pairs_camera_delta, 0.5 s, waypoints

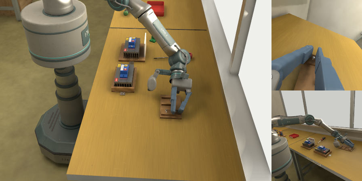R 161 82 1267, -13 89 -43, -99 -13 3, 12. Base. Camera 1666, -1 -79 -62

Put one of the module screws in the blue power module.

position x=+0 y=+3 z=+3 rotation rx=+0.5 ry=+0.1 rz=-0.1 grip=-4 | base forward=+0 left=+0 turn_left=+0.0
